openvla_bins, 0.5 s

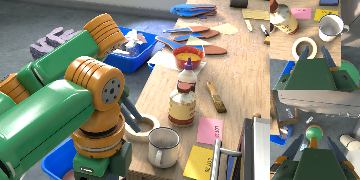R -48 182 505, -1 83 55, -28 53 -80, 80. L 7 97 973, 56 72 41, -11 55 -83, 42. Camera 691, 1 -83 -55

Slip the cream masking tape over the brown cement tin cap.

128 128 128 128 128 128 255 132 145 140 128 128 128 127
